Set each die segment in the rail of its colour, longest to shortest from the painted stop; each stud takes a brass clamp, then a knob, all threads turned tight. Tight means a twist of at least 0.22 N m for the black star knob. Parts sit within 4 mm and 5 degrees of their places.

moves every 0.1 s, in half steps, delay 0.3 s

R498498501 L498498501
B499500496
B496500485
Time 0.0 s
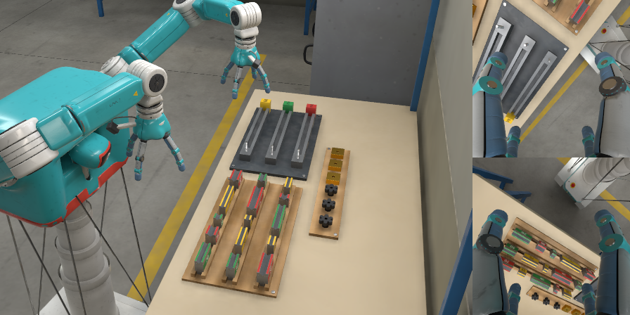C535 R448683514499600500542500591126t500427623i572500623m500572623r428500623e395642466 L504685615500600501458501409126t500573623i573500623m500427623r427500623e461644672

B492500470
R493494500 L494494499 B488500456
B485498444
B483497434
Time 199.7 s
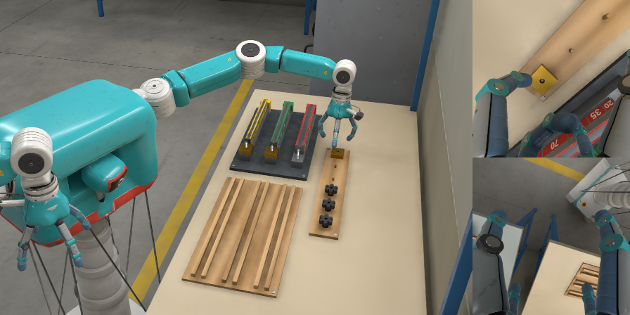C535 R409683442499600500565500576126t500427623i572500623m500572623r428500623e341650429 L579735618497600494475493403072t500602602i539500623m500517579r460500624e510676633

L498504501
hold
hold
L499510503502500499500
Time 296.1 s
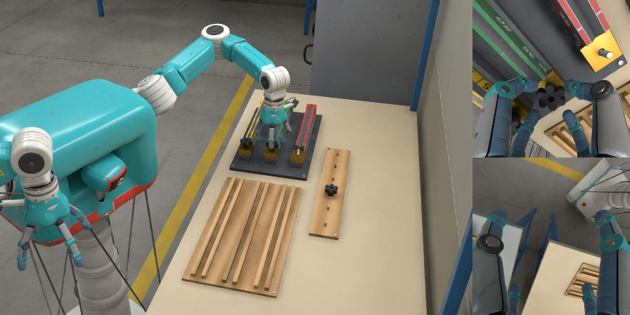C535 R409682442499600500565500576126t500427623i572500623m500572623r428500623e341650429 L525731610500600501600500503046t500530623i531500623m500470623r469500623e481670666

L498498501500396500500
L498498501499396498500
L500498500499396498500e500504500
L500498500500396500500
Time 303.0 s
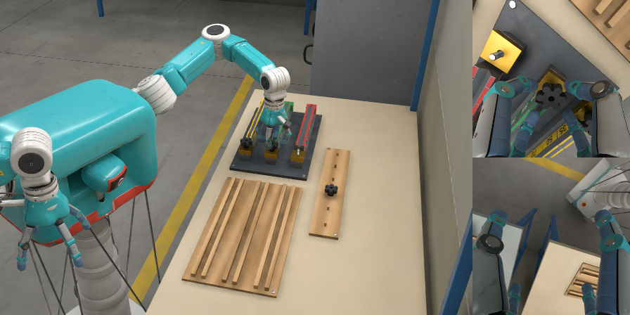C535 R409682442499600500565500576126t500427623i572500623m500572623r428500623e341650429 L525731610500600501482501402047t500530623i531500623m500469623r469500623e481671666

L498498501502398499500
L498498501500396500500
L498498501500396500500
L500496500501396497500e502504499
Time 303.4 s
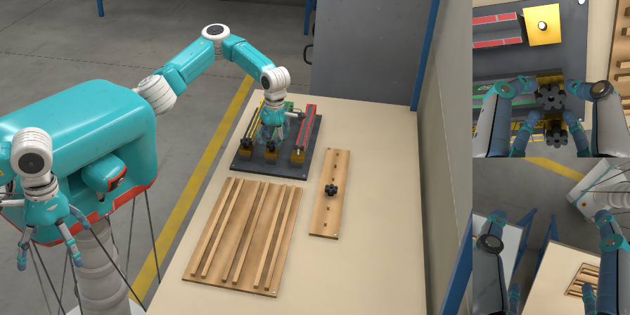C535 R409682442499600500565500576126t500427623i572500623m500572623r428500623e341650429 L525731610500600502557501418047t500530623i531500623m500469623r469500623e481671666

L500498500501396497500
L498498501499396498500
L498498501500396500500
L498498501500396500500
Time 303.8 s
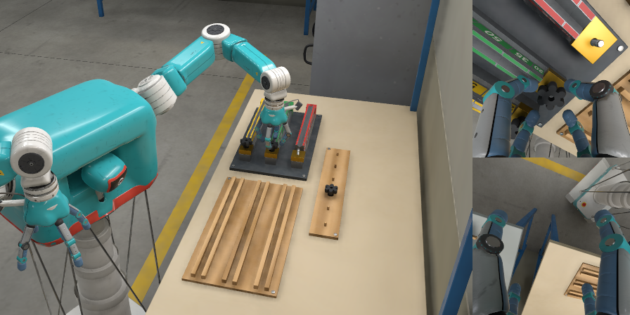C535 R409683442499600500565500576126t500427623i572500623m500572623r428500623e341650429 L525731610500600502599500483047t500530623i531500623m500469623r469500623e481671666

L500498500502396499500e501504502
L498498501502396499500
L500496500499396498500
L498498501499396498500
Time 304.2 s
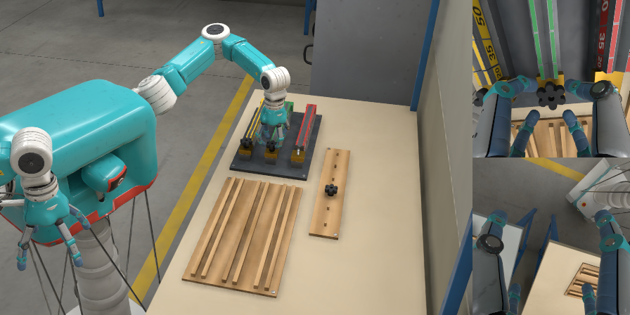C535 R409682442499600500565500576126t500427623i572500623m500572623r428500623e341650429 L525731610499600502581500559047t500530623i531500623m500469623r469500623e481670666

L498498501500396500500
L498498501500402500500
L500502500502426499500e503502498
L500506500502452499500
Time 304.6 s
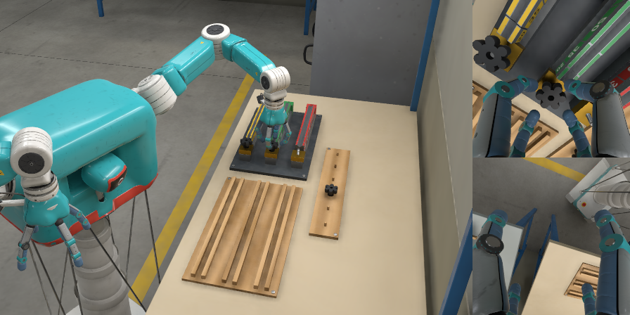C535 R409682442499600500565500576126t500427623i572500623m500572623r428500623e341650429 L525731610500600501515499599047t500530623i531500623m500469623r469500623e481670666

L500502500499476498500
hold
L498498501
hold
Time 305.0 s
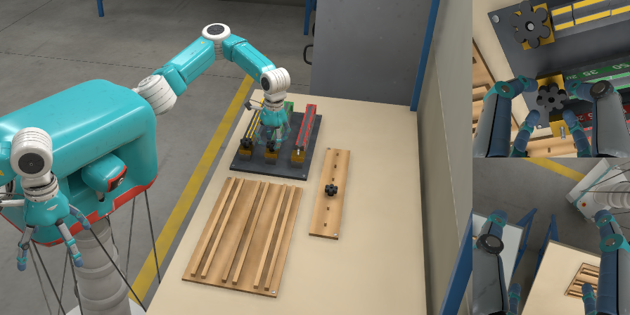C535 R409683442499600500565500576126t500427623i572500623m500572623r428500623e341650429 L525732610500600502466498594047t500530623i531500623m500469623r469500623e481670666

hold
hold
L499498503501504502500t500495500i495500500m500505500r505500500
L499498503501506502500
L500498500500508500500t500495500i495500500m500505500r506500500
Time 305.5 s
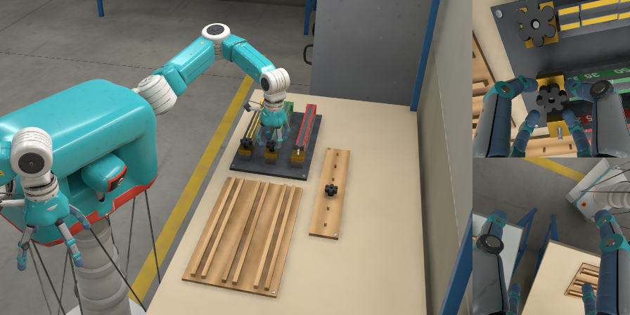C535 R409682442499600500565500576126t500427623i572500623m500572623r428500623e341650429 L525732610500600501466499594047t500530623i531500623m500469623r469500623e481670666

L500498500500512500500t500495500i495500500m500505500r506500500
L498498501500522500500t500495500i495500500m500505500r506500500
L498500501498536501500t500495500i499500500m500505500r501500500
L498500501498566501500t500495500m500505500
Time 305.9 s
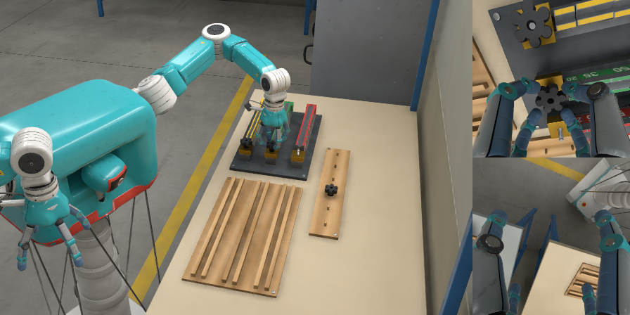C535 R409682442499600500565500576126t500427623i572500623m500572623r428500623e341650429 L525732610499600502470498596038t500525623i526500623m500474623r474500623e481670666

L498500501500592500500t500495498i491500497m500507497r510500496
L500500500501604502500t500485492i475500488m500522488r526500487e503508501
L500500500499606503500t500476485i463500477m500534477r538500476
L498500501498606501500t500474483i461500472m500536473r540500471
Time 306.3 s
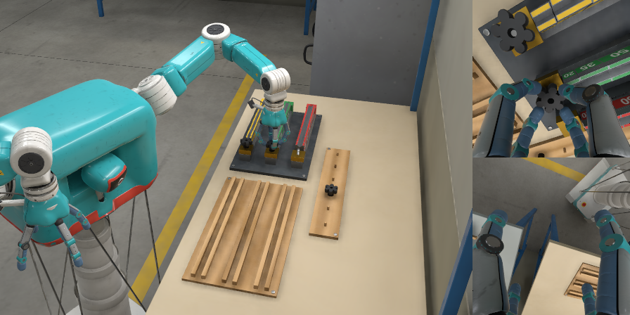C535 R409682442499600500565500576126t500427623i572500623m500572623r428500623e341650429 L525732610500600501509499600030t500521624i525500624m500478624r475500624e481670666

L498500501498606501500t500478485i463500475m500534475r537500474
L498502501501606502500t500478486i464500476m500533476r536500475
L498502501500606500500t500478485i463500474m500534474r537500474
L498502501498608501500r537500473e498506504
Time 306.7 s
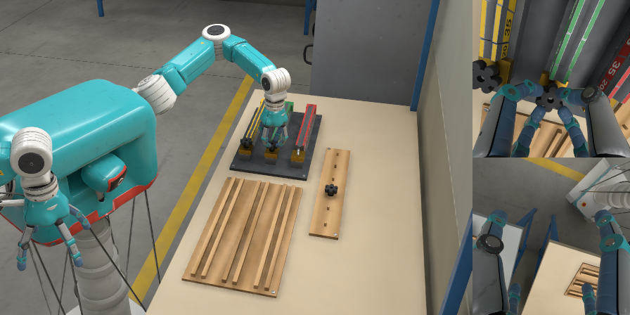C535 R409683442499600500565500576126t500427623i572500623m500572623r428500623e341650429 L525732610500600501578499562023t500517621i522500622m500481622r479500622e481670666

L498502501499606503500
L498502501499606503500
L499500503499608503500
L499500503499606503500
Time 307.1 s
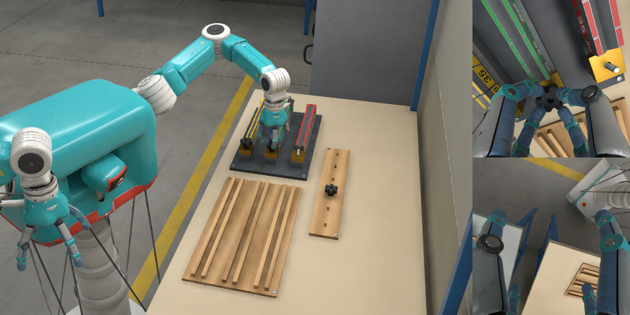C535 R409682442499600500565500576126t500427623i572500623m500572623r428500623e341650429 L525732610500600501599501486023t500517621i522500622m500481622r479500622e481670666

L499502503500606500500e500504500
L499500503500606500500
L499500503499606503500
L499500503499606503500e502504499
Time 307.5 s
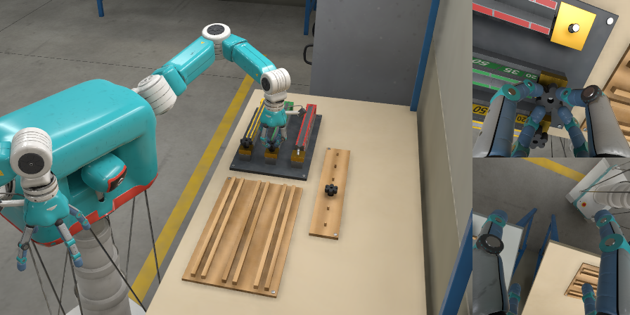C535 R409683442499600500565500576126t500427623i572500623m500572623r428500623e341650429 L525732610499600502559502419023t500517621i522500622m500481622r479500622e481670666

L499500503499604503500
L501500502501594502500
L501500502500578500500
L501500502498560501500
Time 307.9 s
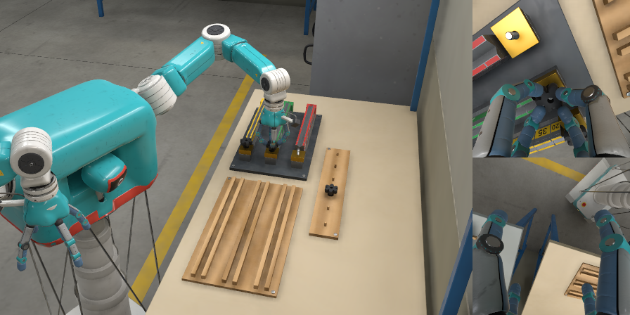C535 R409683442499600500565500576126t500427623i572500623m500572623r428500623e341650429 L525732610499600501482501402023t500517621i522500622m500481622r479500622e481671666

L501500502501544502500
L501500502501526502500
hold
hold
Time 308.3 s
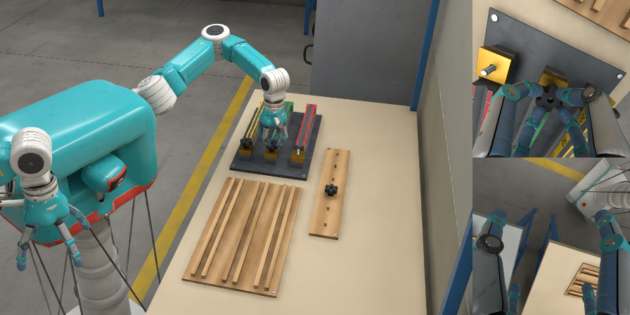C535 R409682442499600500565500576126t500427623i572500623m500572623r428500623e341650429 L525732610500600501435501424023t500517621i522500622m500481622r479500622e481670666

Lr537500474
L501498502t500486491i472500484m500525484r527500483
Lt500504499i494500496m500503496r505500496
L501496502t500517502i511500501m500486501r488500501
L500494500t500520502i514500501m500482501r484500501
L502490499i516500502m500482502r483500502
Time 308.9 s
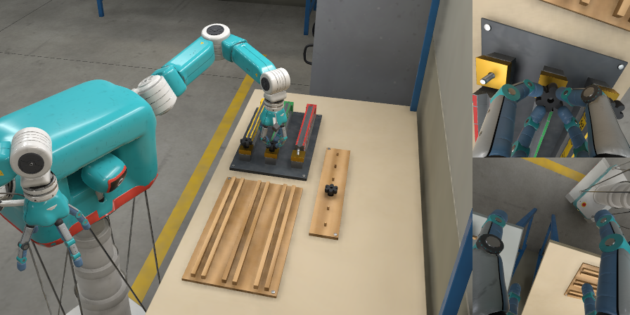C535 R409683442499600500565500576126t500427623i572500623m500572623r428500623e341650429 L525732610499600501430500428023t500517621i523500622m500481622r479500622e481670666

L506480491t500506501i508500501m500491501r491500501
L514472484500496500500t500501500m500497500r497500500
L532476468500478500500
L547486451499460498500i499500500r501500500
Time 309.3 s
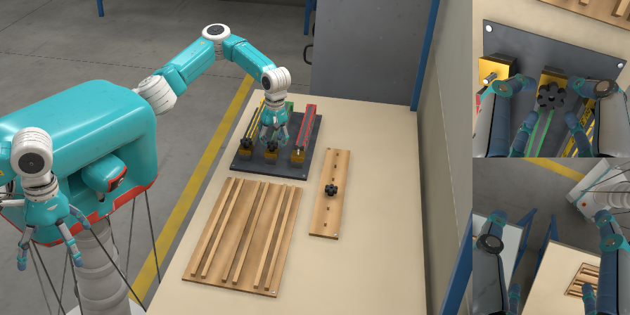C535 R409682442499600500565500576126t500427623i572500623m500572623r428500623e341650429 L526730609499600502430500429059t500536623i536500623m500464623r464500623e482670665

L560494438499450498500
L566496429500444500500e560456416
L570498427500438500500e557456407
L571496426501436497500
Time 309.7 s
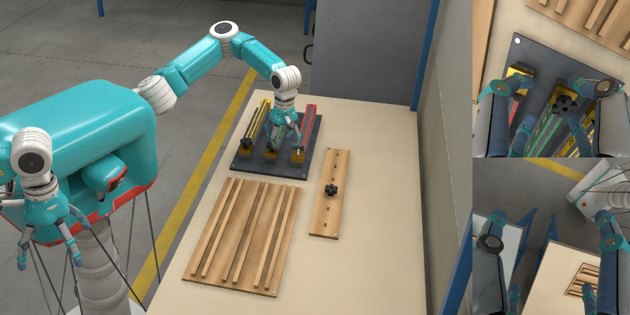C535 R409682442499600500565500576126t500427623i572500623m500572623r428500623e341650429 L536727599499600501451501413059t500536623i536500624m500464623r464500623e492664655

L568500428499436498500
L568500428499434498500
L569504430499434498500
L566512432499436498500
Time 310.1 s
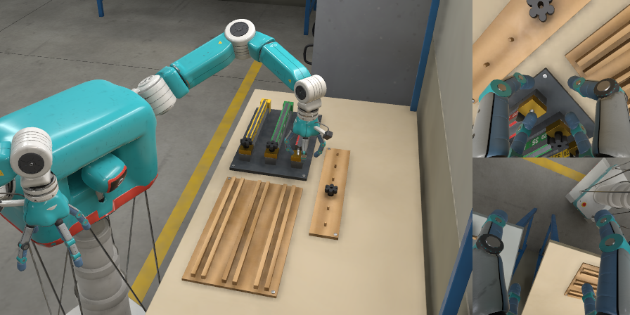C535 R409683442499600500565500576126t500427623i572500623m500572623r428500623e341650429 L551727583499600501497501400059t500536623i536500624m500464623r464500623e504657633

L550528449499438498500
L530542469501442497500
L513542487501446497500
L503532498499454498500
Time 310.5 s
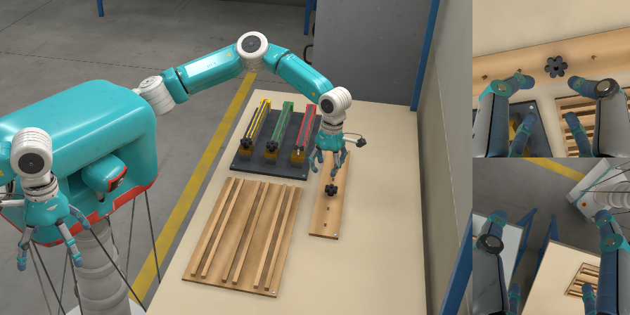C535 R409683442499600500565500576126t500427623i572500623m500572623r428500623e341650429 L565731568499600501545501411059t500536623i536500624m500464623r464500623e511660613

L499516503500474500500
L499504503500492500500
hold
L498496501
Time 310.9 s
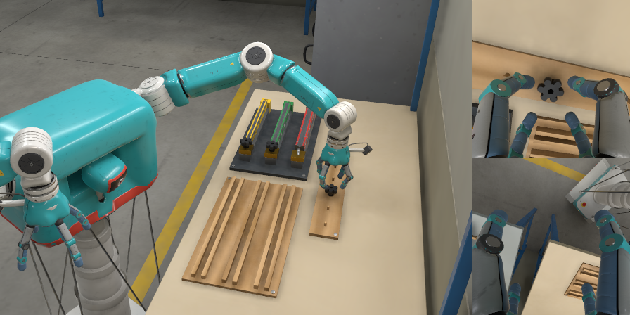C535 R409682442499600500565500576126t500427623i572500623m500572623r428500623e341650429 L567739567499600501571501430059t500536623i536500624m500464623r464500623e513663609

Lt500496500i495500500m500504500r505500500
L498504501t500495500i494500500m500505500
L497514502497500499500i494500500m500505500r505500500
L498518501t500495500i494500500m500505500r505500500
L498516501t500496500i494500500m500505500r505500500
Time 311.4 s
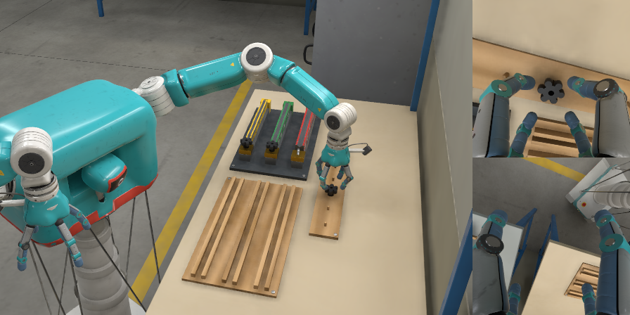C535 R409682442499600500565500576126t500427623i572500623m500572623r428500623e341650429 L567739567500600501571501430053t500533623i533500624m500466623r467500623e513664609

L498514501t500495500i494500500m500505500r505500500
L498508501t500496500i494500500m500505500r505500500
L500502500t500496500i494500500m500505500r505500500
Lt500496500i494500500m500505500r505500500
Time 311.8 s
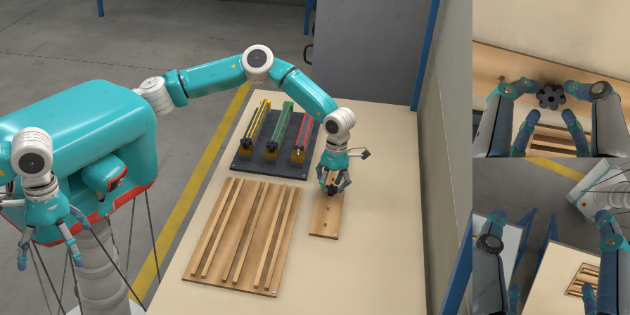C535 R409683442499600500565500576126t500427623i572500623m500572623r428500623e341650429 L567744567500600500571500430042t500528623i526500624m500472623r473500623e513665609

Lt500501500i494500500m500500499r506500500
Li499500499r506500500
Lt500494498i491500496m500509497r507500497
Lt500482493i475500487m500525490r522500488
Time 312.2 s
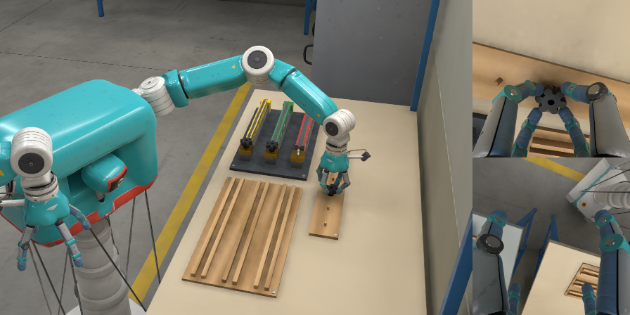C535 R409682442499600500565500576126t500427623i572500623m500572623r428500623e341650429 L567744566500600500571500430039t500526623i521500624m500474623r478500624e513666609

Lt500477489i468500480m500531484r529500481
Li470500481
Lt500477488i467500478m500532481r530500481
Lt500480490i471500482m500529484r526500484
Lt500478488i468500478m500532481r529500481
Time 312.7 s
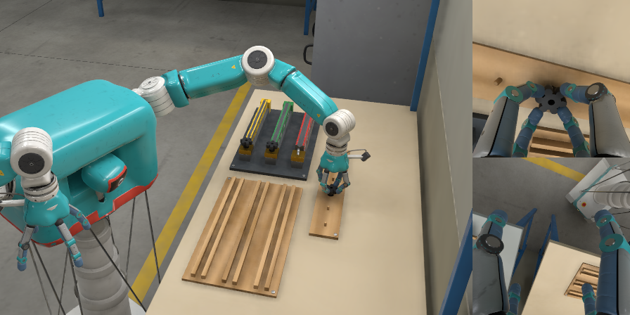C535 R409682442499600500565500576126t500427623i572500623m500572623r428500623e341650429 L567744566500600499571500430034t500523623i519500623m500476622r481500622e513666609

Lt500475486i465500475m500535478r532500478
L499498503t500473484i462500471m500538474r535500474
L499488503
L498474501500496500500t500475486i465500475m500535478r533500477
L497456499500476500500t500480490i472500482m500528484r526500484
L497442502500454500500
